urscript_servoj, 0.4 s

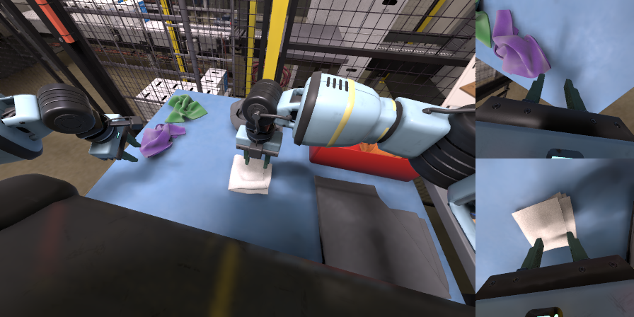R joints 116 7 -94 90 -91 88 -95, 464 30 98, -1 -4 -100, -4 -100 4, 46. L joints 96 88 -75 131 73 -78 -30, 400 410 107, 25 6 -97, -93 -26 -26, 39. Torso joints 406. Base. Head 14 54. Camera 184 18 501, 56 14 -81, 25 -97 0
servoj([2.0192, 0.1209, -1.6474, 1.5655, -1.5853, 1.5277, -1.6596]) # right
rq_move(148) # right
servoj([1.6781, 1.5386, -1.3138, 2.2843, 1.2752, -1.3600, -0.5239]) # left
rq_move(164) # left
set_torso([0.406])
set_base([0.000, 0.000, 0.0000])
set_head([0.2512, 0.9509])

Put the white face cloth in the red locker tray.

servoj([1.9885, -0.0992, -1.7091, 1.3457, -1.6119, 1.5660, -1.7460]) # right
servoj([1.6781, 1.5393, -1.3139, 2.2844, 1.2756, -1.3587, -0.5246]) # left
rq_move(165) # left
set_base([0.000, 0.000, 0.0001])
